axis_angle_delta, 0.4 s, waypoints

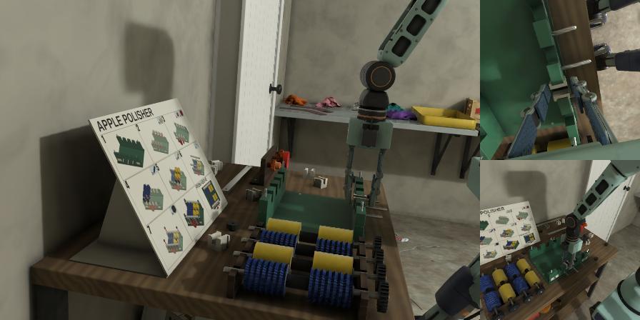R 364 54 80, 0 0 -100, -100 0 0, 42. Base. Camera 422 1154 400, 21 -95 -23, -97 -23 7

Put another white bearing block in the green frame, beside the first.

position: 1.5 -0.3 5.3; rotation: -0.33 0.29 -0.90 1.7
